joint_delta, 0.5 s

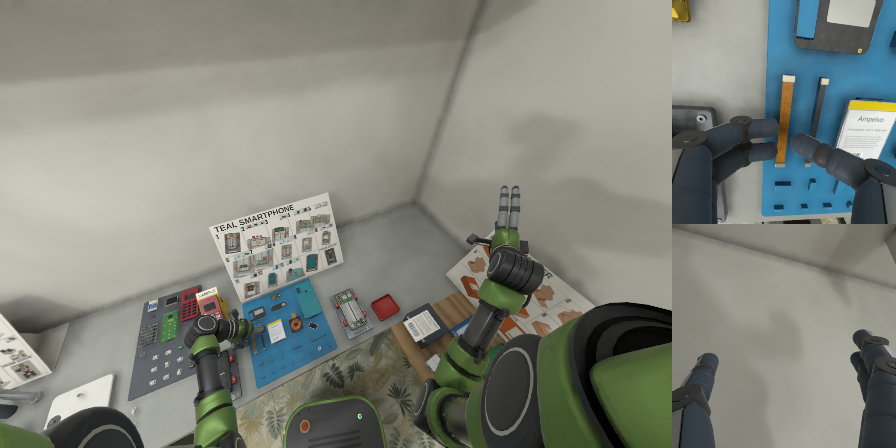R joints 41 0 138 1 -75 -19, 500 -538 1274, 87 -46 20, -3 34 94, 126, tips 0 -75 146, 12 74 147, -12 74 147. L joints 25 -6 90 45 -91 80, 412 273 776, 3 -9 -100, 29 -95 9, 10, tips 0 14 129, 12 -13 131, -12 -12 130. Torso joints 701. Base. Camera 111 -11 1707, 67 -9 -73, -13 -99 0

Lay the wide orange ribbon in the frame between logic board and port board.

Rt500500500i500500500m500500500 L500506466500523483501t500500500i500500500m500500500 B500500500
